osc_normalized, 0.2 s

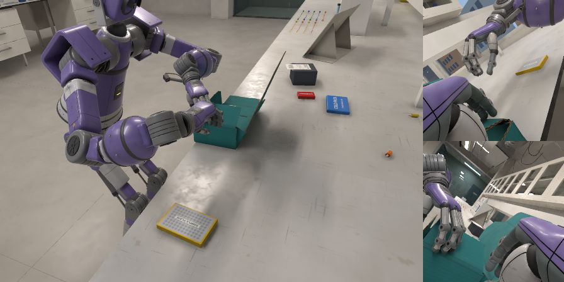R 531 -223 1041, 15 56 -81, 20 79 58, 13, tips 15 33 124, 21 61 125, 4 61 125, -12 61 122. L 440 -92 983, 27 -29 -92, -62 68 -40, 68, tips 16 -5 124, 21 -85 125, 4 -91 125, -12 -94 121. Base. Camera 807 -912 1479, -31 78 -55, 94 35 -2

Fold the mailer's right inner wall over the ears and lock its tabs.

[0.214, -0.056, 0.021, 0.091, -0.015, -0.032, 0.87, 0.002, 0.001, 0.004, 0.000, -0.001, 0.003, 0.000, 0.000, -0.001, 0.000, 0.000, 0.000, 0.000, 0.000, 0.000, -0.007, -0.002, -0.007, -0.08, 0.001, 0.009, 0.000, 0.000, 0.000, 0.000, 0.000, 0.000, 0.000, 0.004, 0.000, -0.001, 0.000, 0.000, 0.000]
